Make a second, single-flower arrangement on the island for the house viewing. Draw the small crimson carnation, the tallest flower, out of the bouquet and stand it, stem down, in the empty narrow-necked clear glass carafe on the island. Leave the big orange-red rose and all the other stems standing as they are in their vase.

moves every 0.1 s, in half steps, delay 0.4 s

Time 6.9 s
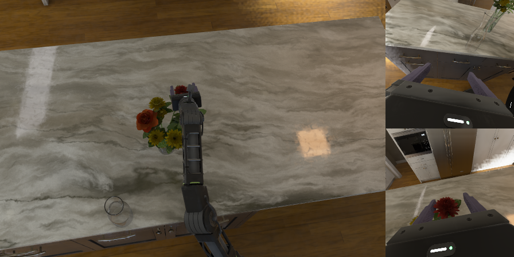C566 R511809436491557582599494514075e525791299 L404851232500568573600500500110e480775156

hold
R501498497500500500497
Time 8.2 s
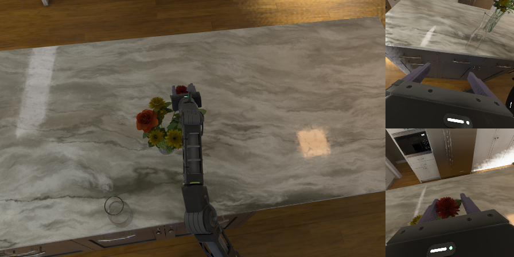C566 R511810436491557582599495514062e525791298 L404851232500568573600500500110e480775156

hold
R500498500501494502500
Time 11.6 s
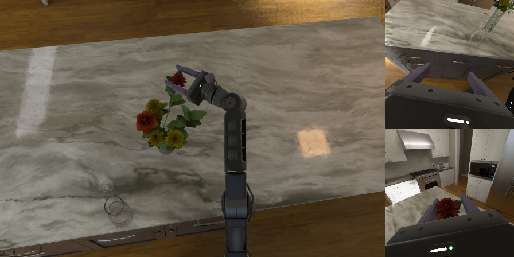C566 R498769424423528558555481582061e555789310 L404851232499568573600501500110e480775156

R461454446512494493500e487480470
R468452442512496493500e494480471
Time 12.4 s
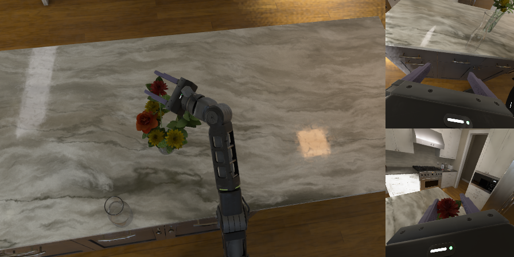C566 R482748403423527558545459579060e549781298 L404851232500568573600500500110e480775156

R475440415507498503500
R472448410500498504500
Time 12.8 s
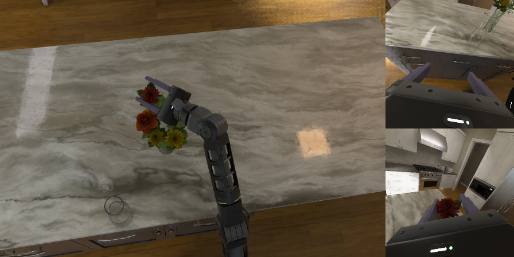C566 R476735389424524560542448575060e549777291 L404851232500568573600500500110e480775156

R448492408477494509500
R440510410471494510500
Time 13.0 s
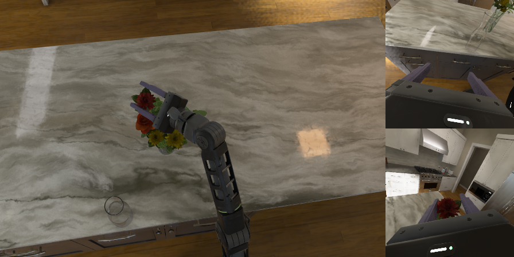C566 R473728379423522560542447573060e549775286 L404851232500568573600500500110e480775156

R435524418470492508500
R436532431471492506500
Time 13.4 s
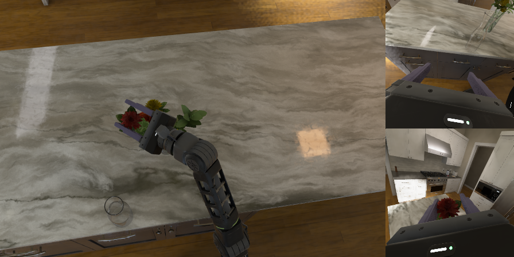C566 R463722360420524555542457580060e546773279 L404851232500568573600500500110e480775156

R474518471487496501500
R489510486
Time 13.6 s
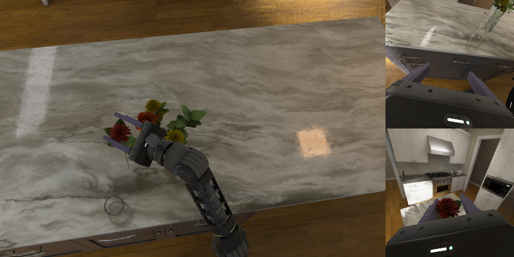C566 R456725350418527550542468585060e545772275 L404851232500568573600500500110e480775156

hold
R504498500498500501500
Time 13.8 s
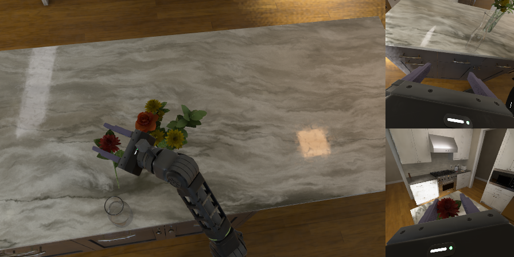C566 R448729344416530545540479589060e543772273 L404851232500568573600500500110e480775156

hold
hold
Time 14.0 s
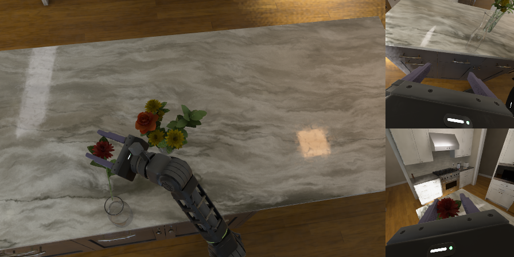C566 R445731341415532542539484591060e542773272 L404851232500568573600500500110e480775156

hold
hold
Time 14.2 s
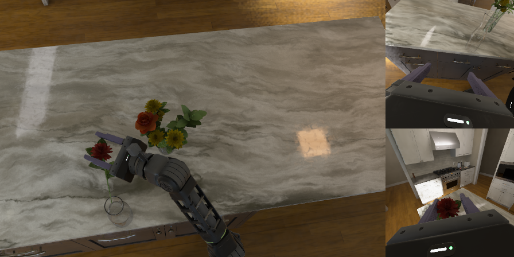C566 R444732341415533542539484591060e542773272 L404851232500568573600500500110e480775156

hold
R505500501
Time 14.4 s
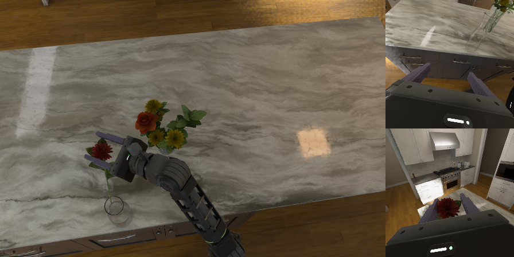C566 R444732341415533542539485591060e542773273 L404851232500568573600500500110e480775156

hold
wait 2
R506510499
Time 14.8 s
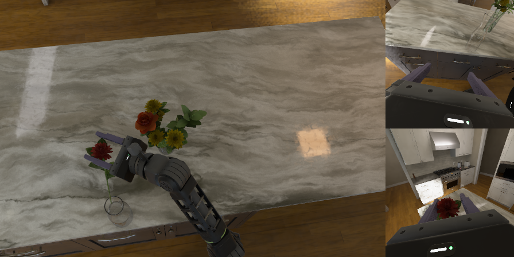C566 R444732341415533542539485591060e542773273 L404851232500568573600500500110e480775156

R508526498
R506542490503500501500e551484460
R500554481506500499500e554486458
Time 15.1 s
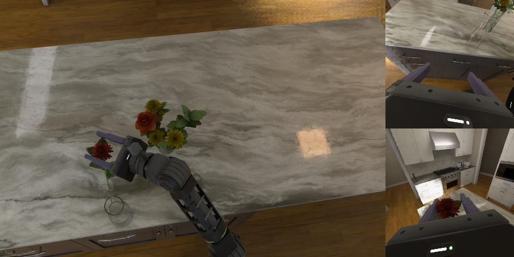C566 R444732341415533542539485591060e542773272 L404851232500568573600500500110e480775156

R494558471507502496500e551490460
R488556461509500495500e537494457
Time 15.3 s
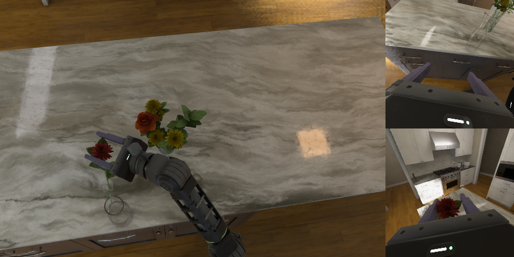C566 R444733341415533542539485591060e544772271 L404851232500568573600500500110e480775156

R486556453513500495500e530496449
R485558448515500494500e519500438
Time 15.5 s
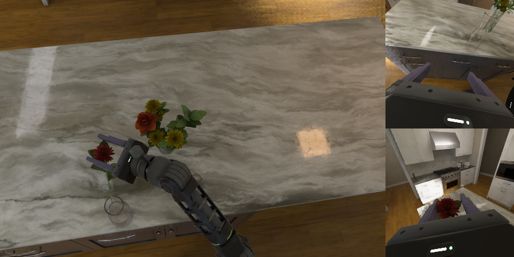C566 R445738340415532542539484591060e550770267 L404851232500568573600500500110e480775156

R486562445515500494500e505504427
R485564444516500493500e497510420
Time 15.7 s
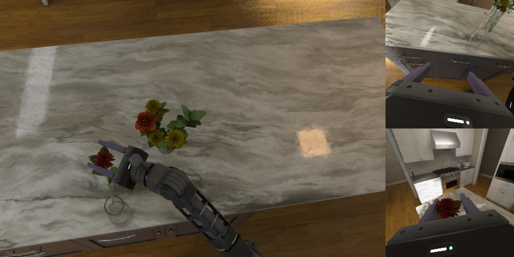C566 R444744337415532543539481590060e556769263 L404851232500568573600500500110e480775156

R483566445516500493500
R483568447518502494500
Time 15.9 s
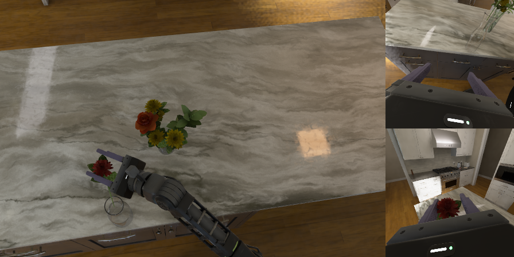C566 R442751333416531544538476589060e559769258 L404851232500568573600500500110e480775156

R486574453515500494500
R488578461515500494500
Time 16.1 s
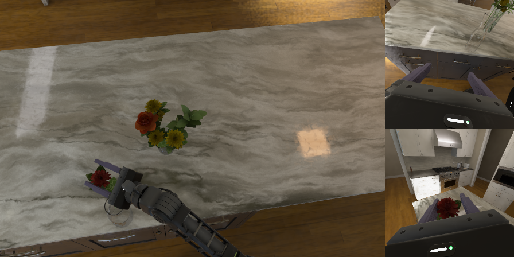C566 R440758327417530546538470588060e560769250 L404851232500568573600500500110e480775156

R493582472513500495500
R495582480511500496500
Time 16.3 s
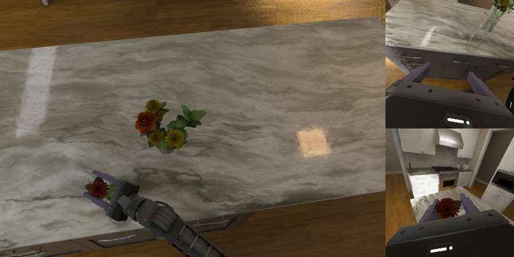C566 R438765321417529548537463585060e560770242 L404851231500568573600500500110e480775156

R499570491507500496500
R504556500
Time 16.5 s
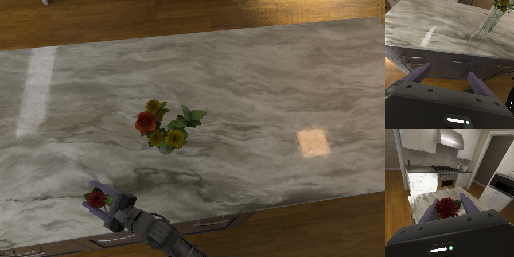C566 R435773315418528550536457583060e560772236 L404851231500568573600500500110e480775156

R506542506
R504530507
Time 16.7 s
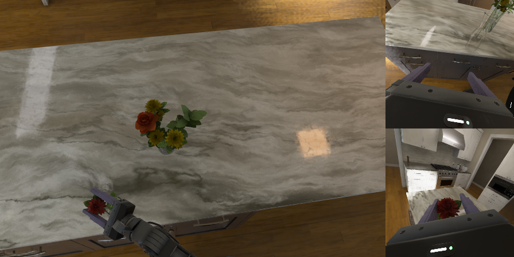C566 R434782312419527552535452580060e560773231 L404851231500568573600500500110e480775156

R505514504
hold
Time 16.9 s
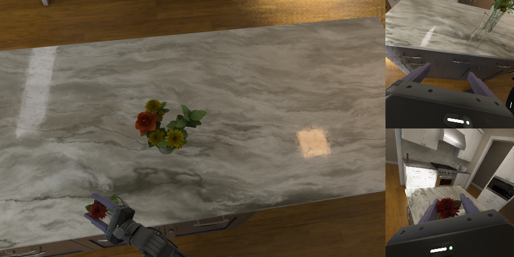C566 R434790311419527553535449579060e560774230 L404851231500568573600500500110e480775156

R503498501
R503498501501500502500
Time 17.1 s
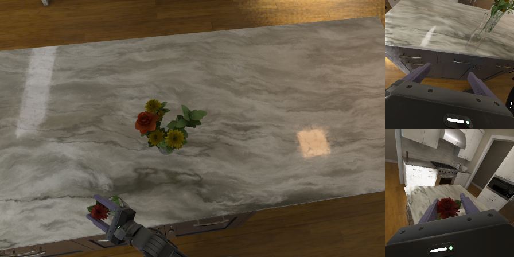C566 R434795311419527553535449579060e561774230 L404851231500568574600500500110e480775156

hold
R503498501
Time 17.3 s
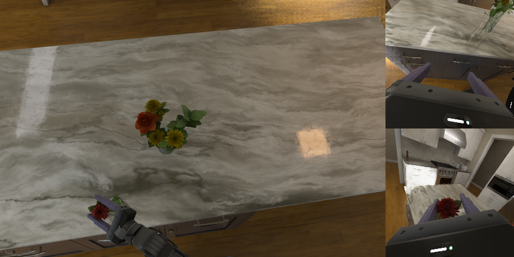C566 R434797312419527553534449579060e561773231 L404851231500568573600500500110e480775156

hold
hold
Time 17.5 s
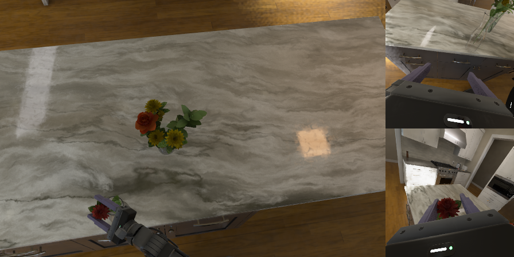C566 R434797312419527553534449579060e561773231 L404851231500568574600500500110e480775156

hold
R501500502
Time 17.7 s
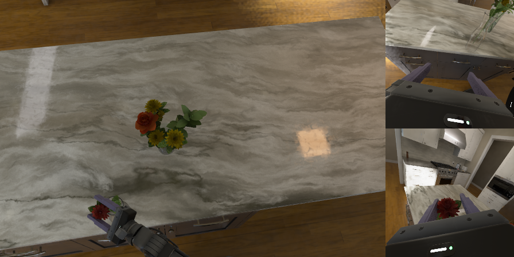C566 R434797312419526553535449578060e561773231 L404851231500568574600500500110e480775156

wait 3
R504498500500500500532
hold
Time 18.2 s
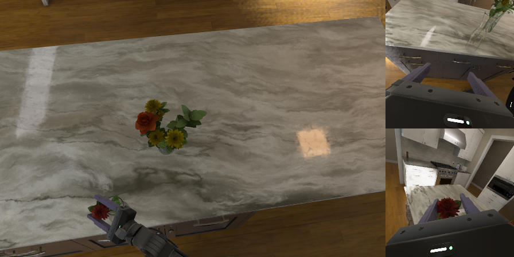C566 R434797312419526553535449579060e561773231 L404851231500568574600500500110e480775156

hold
hold
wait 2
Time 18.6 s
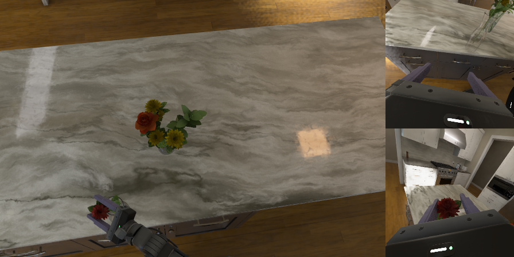C566 R434798312419526553535449579060e561773231 L404851231500568574600500500110e480775156

hold
hold
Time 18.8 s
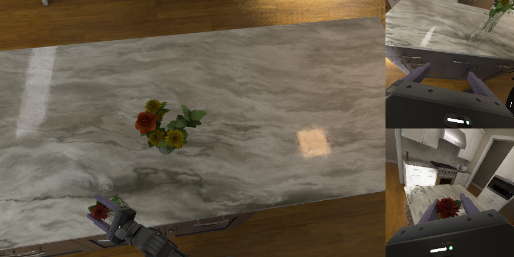C566 R434797312419526553535449579060e561773231 L404851231500568574600500500110e480775156

hold
hold
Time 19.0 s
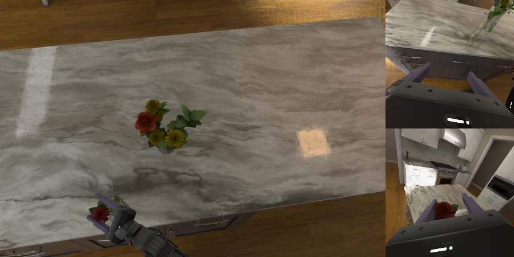C566 R434797312419526553535449578075e561773231 L404851231500568574600500500110e480775156

R505492497500500500514
R511480487
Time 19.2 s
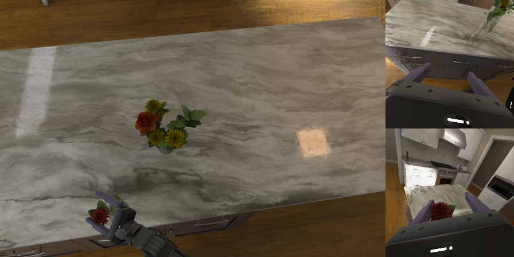C566 R434797312419526553535449578092e561773231 L404851231500568574600500500110e480775156

R516462472500500500516
R519442461
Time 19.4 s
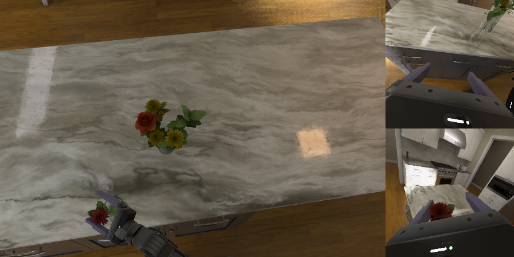C566 R434797312419526553535449578092e561773231 L404851231500568574600500500110e480775156

R516428456e513516467
R508420458e508510482
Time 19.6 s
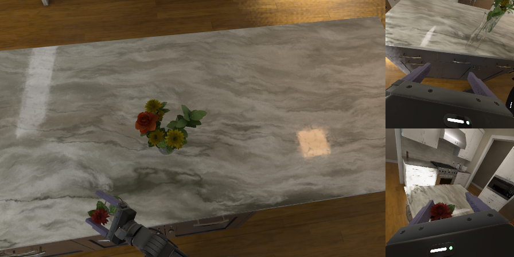C566 R434796311419527553535449579092e561774231 L404851232500568573600500500110e480775156

R505428469e501504490
R504448479e500502496
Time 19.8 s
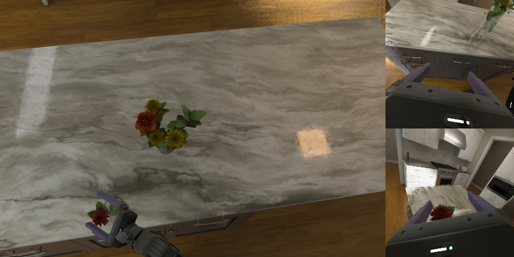C566 R436792307419527553534449579108e562775228 L404851232500568573600500500110e480775156

R505470488e501500502
R502486496e501500502
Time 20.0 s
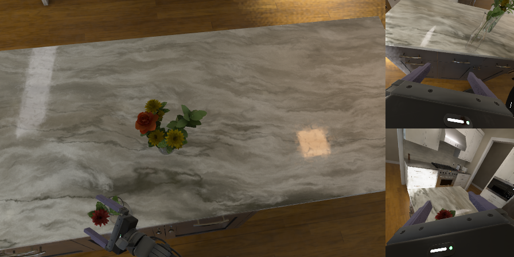C566 R437783302419527553534449579108e564777224 L404851231500568574600500500110e480775156

hold
hold
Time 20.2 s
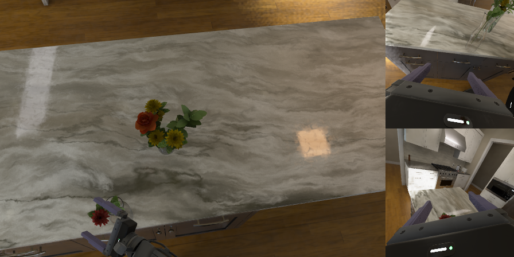C566 R437776299419527553535449579108e564777223 L404851231500568574600500500110e480775156

hold
hold
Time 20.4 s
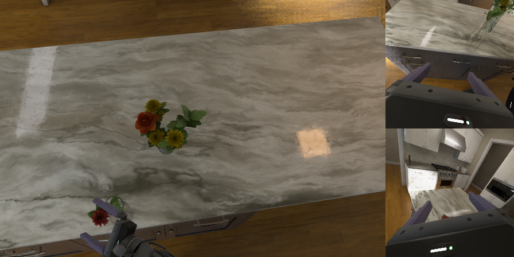C566 R437773298419527553535449579108e564777223 L404851231500568574600500500110e480775156

hold
hold
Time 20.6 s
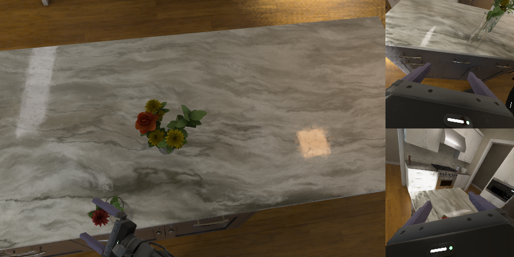C566 R437773298419527553535449579108e564777223 L404851231500568574600500500110e480775156

hold
hold
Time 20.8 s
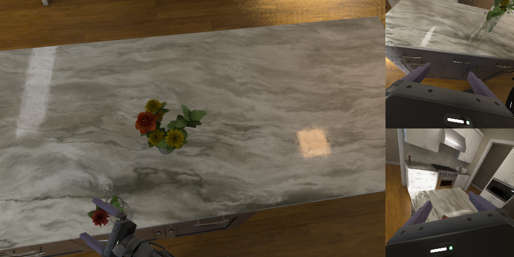C566 R437773298419527553535449578108e564777223 L404851231500568574600500500110e480775156

hold
hold
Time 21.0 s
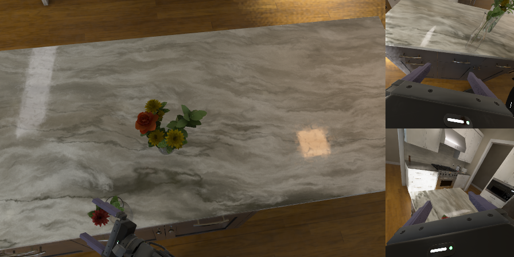C566 R437773298419527553535449578108e564777223 L404851231500568574600500500110e480775156

hold
hold
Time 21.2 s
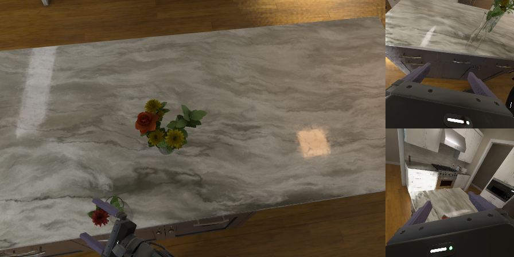C566 R437773298419527553535449578108e564777223 L404851231500568574600500500110e480775156

done
